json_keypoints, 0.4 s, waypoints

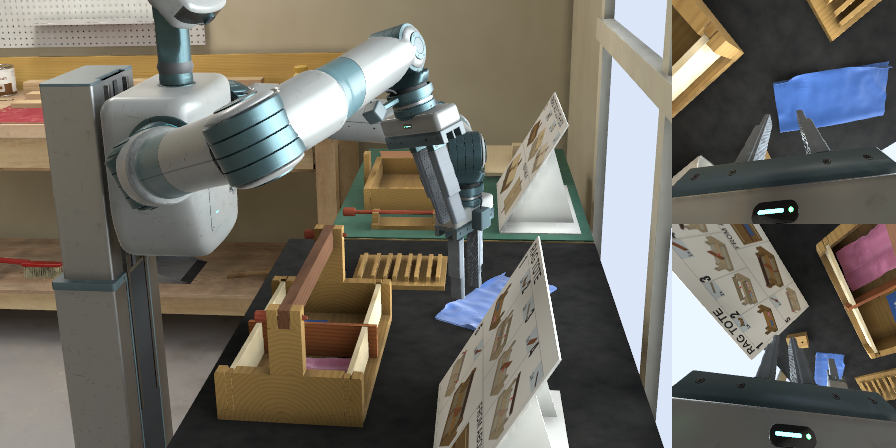R 557 -267 1122, 31 -1 -95, -69 69 -23, 18. L 578 -4 899, 3 5 -100, 50 86 6, 47. Base. Camera 597 -1639 1559, -15 94 -31, 99 15 -3
{"right": {"points": [519.4, -265.7, 1236.5, 569.6, -280.4, 1126.8, 543.5, -254.4, 1118.0]}, "left": {"points": [574.9, -9.5, 1019.0, 595.4, 25.3, 901.1, 561.5, -32.8, 897.3]}, "base": [0.0, 0.0, 0.000]}

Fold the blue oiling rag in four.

{"right": {"points": [524.5, -299.1, 1257.4, 574.1, -312.6, 1147.4, 548.6, -285.9, 1139.1]}, "left": {"points": [575.2, -8.9, 1013.7, 595.8, 25.5, 895.7, 561.9, -32.5, 892.0]}}
